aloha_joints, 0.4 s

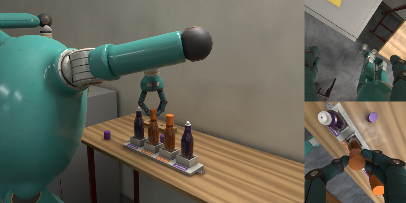R joints 105 88 -78 139 96 -79 107, 354 -228 175, 5 1 -100, 85 -53 4, 19, tips 0 -18 145, 12 18 146, -12 18 146. L joints 95 137 -61 131 -59 91 -39, 258 430 296, -1 0 -100, 49 -87 0, 126, tips 0 75 145, 12 -74 147, -12 -74 147. Torso joints 425. Base. Camera -402 -961 501, 69 67 -26, 70 -72 0
[1.656, 2.385, -1.065, 2.292, -1.026, 1.594, -0.674, 1.00, 0.000, 0.075, 0.145, 0.012, -0.074, 0.147, -0.012, -0.074, 0.147, 1.835, 1.533, -1.365, 2.426, 1.681, -1.386, 1.860, 0.15, 0.000, -0.018, 0.145, 0.012, 0.018, 0.146, -0.012, 0.018, 0.146, 0.425, 0.000, 0.000, 0.000]

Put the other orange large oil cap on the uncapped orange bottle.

[1.658, 2.385, -1.063, 2.291, -1.025, 1.596, -0.674, 1.00, 0.000, 0.075, 0.145, 0.012, -0.074, 0.147, -0.012, -0.074, 0.147, 1.879, 1.494, -1.414, 2.414, 1.673, -1.407, 2.717, 0.03, 0.000, -0.002, 0.139, 0.012, 0.005, 0.141, -0.012, 0.006, 0.142, 0.424, 0.000, 0.000, 0.000]
